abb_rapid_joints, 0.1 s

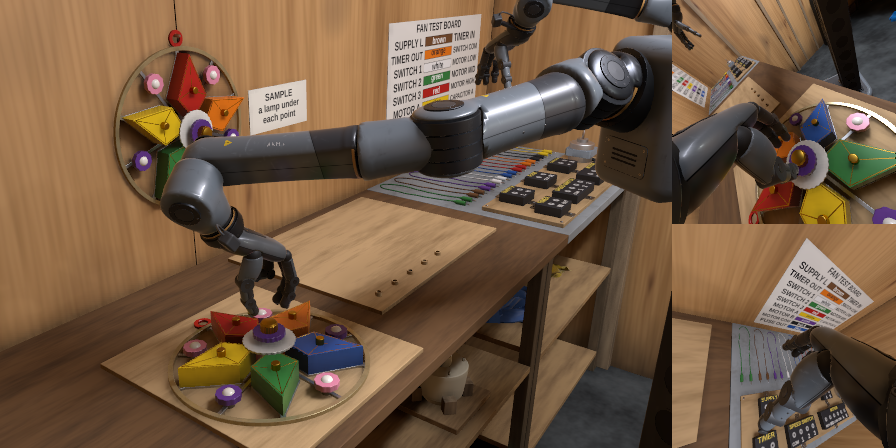R joints 97 38 -68 80 -112 83 -117, 604 53 343, 0 0 -100, 100 0 0, 96, tips 17 -13 122, 29 106 123, 6 107 125, -18 107 121. L joints -42 75 36 50 116 -105 -126, 100 727 113, 0 0 -100, -38 93 0, 35, tips 16 -21 123, 26 -73 125, 6 -73 124, -13 -40 66. Torso joints 674. Base. Camera -774 895 586, 89 -28 -36, -30 -95 0
T_ROB_R: MoveAbsJ [97.1,38.3,-68.2,79.9,-111.7,82.5,-117.5], vmax, fine, tool0;
T_ROB_R: g_MoveTo 96.0;
T_ROB_R: Set_thumb [16.8,-12.7,121.9];
T_ROB_R: Set_index [29.1,106.0,123.5];
T_ROB_R: Set_middle [5.6,107.0,124.6];
T_ROB_R: Set_ring [-18.0,106.8,121.1];
T_ROB_L: MoveAbsJ [-41.5,75.0,36.3,50.3,115.7,-105.3,-125.9], vmax, fine, tool0;
T_ROB_L: g_MoveTo 35.0;
T_ROB_L: Set_thumb [16.4,-21.3,123.1];
T_ROB_L: Set_index [25.9,-73.0,124.6];
T_ROB_L: Set_middle [5.6,-72.5,124.4];
T_ROB_L: Set_ring [-13.1,-40.0,66.3];
Set_torso [674.3];
Set_base [0.0,0.0,0.0];

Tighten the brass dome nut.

T_ROB_R: MoveAbsJ [97.2,38.3,-68.1,79.8,-111.6,82.6,-117.6], vmax, fine, tool0;
T_ROB_L: MoveAbsJ [-43.0,75.7,35.4,50.0,117.7,-104.8,-126.8], vmax, fine, tool0;
T_ROB_L: g_MoveTo 35.2;
T_ROB_L: Set_thumb [16.5,-21.0,123.1];
T_ROB_L: Set_index [25.7,-72.7,123.9];
T_ROB_L: Set_middle [5.6,-72.1,124.3];
T_ROB_L: Set_ring [-13.1,-40.0,66.4];
Set_torso [672.6];
